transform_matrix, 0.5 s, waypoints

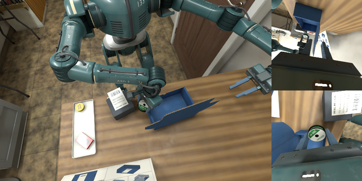R 483 -60 943, 3 -23 -97, -96 -27 3, 56. L 579 313 1005, 0 -86 -51, 100 0 0, 31. Base. Camera 691 -132 1544, -44 9 -90, 32 94 -6
right matrix: 0.275 -0.961 0.032 0.483 -0.933 -0.274 -0.232 -0.060 0.231 0.033 -0.972 0.943; gripper: 0.056
left matrix: -0.003 1.000 -0.004 0.579 0.515 -0.002 -0.857 0.313 -0.857 -0.005 -0.515 1.005; gripper: 0.031
base: 0.000 0.000 0.000

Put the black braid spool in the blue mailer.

right matrix: 0.489 -0.867 0.099 0.521 -0.846 -0.499 -0.187 0.018 0.211 0.008 -0.977 0.877; gripper: 0.047
left matrix: -0.003 1.000 -0.005 0.579 0.514 -0.003 -0.858 0.313 -0.858 -0.005 -0.514 1.006
